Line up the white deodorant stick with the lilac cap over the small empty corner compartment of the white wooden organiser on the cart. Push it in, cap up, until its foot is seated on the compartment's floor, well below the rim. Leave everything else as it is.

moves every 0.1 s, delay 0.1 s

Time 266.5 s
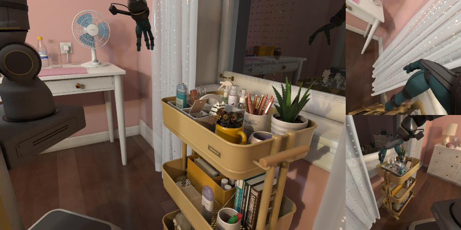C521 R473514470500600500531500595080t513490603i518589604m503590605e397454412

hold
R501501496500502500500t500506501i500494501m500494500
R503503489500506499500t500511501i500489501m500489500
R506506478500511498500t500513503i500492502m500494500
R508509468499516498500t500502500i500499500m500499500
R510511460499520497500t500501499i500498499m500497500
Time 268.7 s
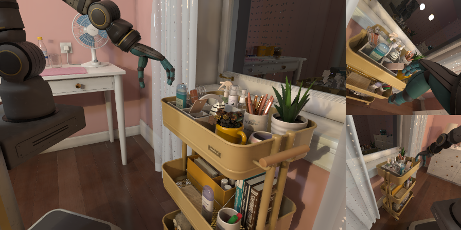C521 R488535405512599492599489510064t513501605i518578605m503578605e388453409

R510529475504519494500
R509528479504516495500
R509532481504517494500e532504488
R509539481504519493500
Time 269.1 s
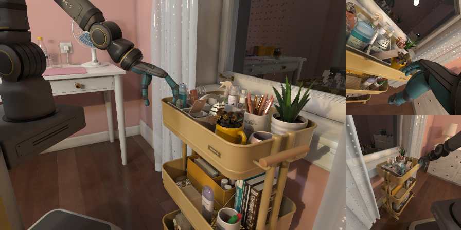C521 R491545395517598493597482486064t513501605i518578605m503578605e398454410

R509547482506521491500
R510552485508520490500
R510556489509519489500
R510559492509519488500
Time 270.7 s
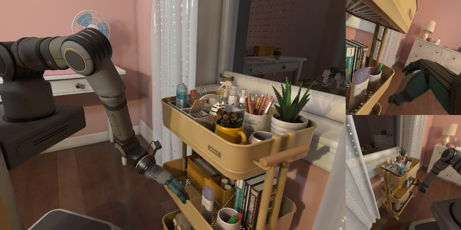C521 R504613384557582497543468416065t513501605i518578605m503578605e450511382

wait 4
R500499501
hold
hold
R502500501
R508503505
R517506510
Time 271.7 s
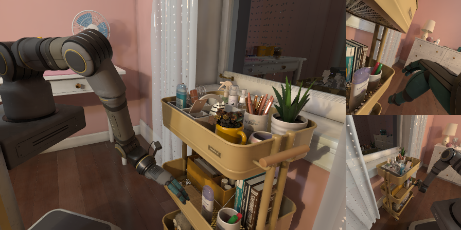C521 R505613384557582497542468416065t513501605i518578605m503578605e450511382

R528510517
R536513521500501499500e508524516
R539515522
R536516521
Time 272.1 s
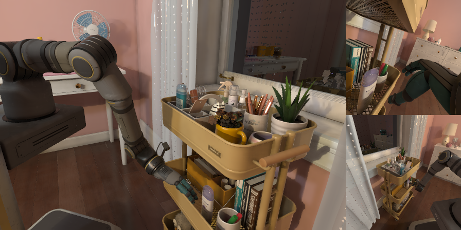C521 R513616388557582497542467415065t513501605i518578605m503578605e453516386

R530515518
R524514514
R519512510
R516510508
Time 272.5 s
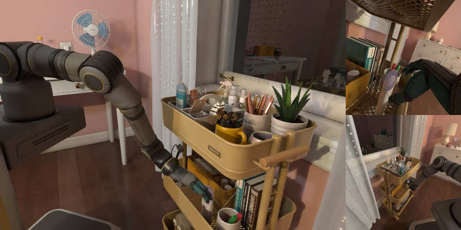C521 R524621394558582497541467415065t513501605i518578605m503578605e455525392

R510507506
hold
hold
hold
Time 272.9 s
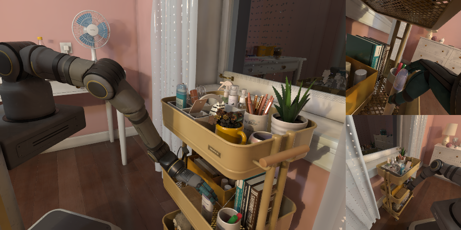C521 R528624396558582497541467415065t513501605i518578605m503578605e455529395

Rt500503500i500496500m500497500
Rt500505500i500494500m500495500
Rt500505500i500494500m500495500
Rt500505500i500494500m500495500
Rt500505500i500494500m500495500
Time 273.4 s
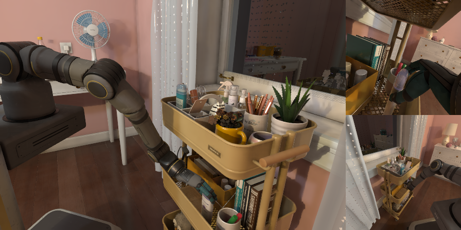C521 R528624396558582497541467415055t513505605i518572605m503573605e455529395

Rt500504500i500494500m500495500
Rt500504500i500495500m500495500
Rt500499500i500500501m500495500
Ri500501500m500495500
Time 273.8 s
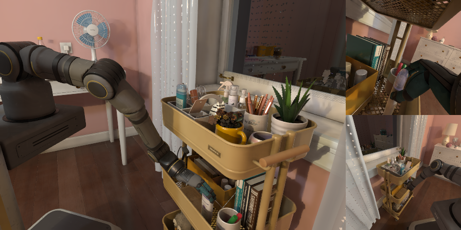C521 R528624396558582497541467415046t513508605i518567605m504567605e455529395

Rm500495500
Rt500502500i500499500m500499500
Rt500508500i500496500m500499500
Rt501514499i500492499m500497499
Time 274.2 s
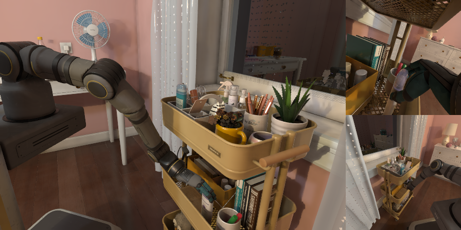C521 R528624396558582497541467415046t513507605i518567605m504564606e455529395

Rt501516498i500491498m500495498
Rt500515498i500491499
Rt500516498i499490499m500493499
hold
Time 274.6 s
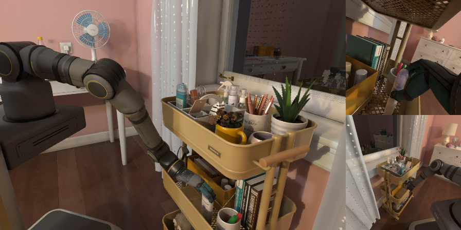C521 R528624396558582497541467415042t513510604i518566605m503564605e455529395

hold
R498496499501500497500t500516498
R495493497503499494500
R491489495505499490500
R488487494507499488500
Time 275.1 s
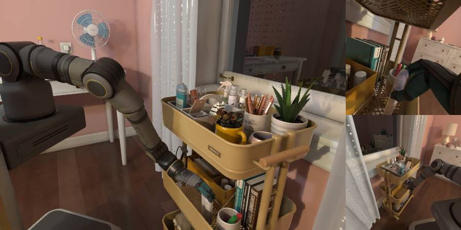C521 R527623396561579499541467415042t512510605i517565605m503564606e455528395

R487486494507499487500
R487483493507499486500
R486480493507499486500e495492483
R484477492508499486500e494490481
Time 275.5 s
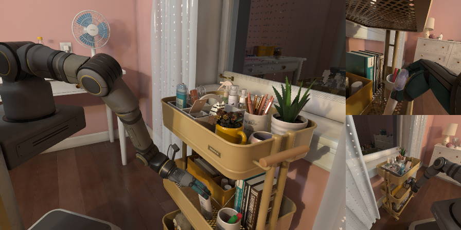C521 R524618394571570505537468413042t512510605i517565605m503564606e454525390

R483470491507499486500e493483480
R481465489506499487500
R479460486505499490500
R476460481503498494500
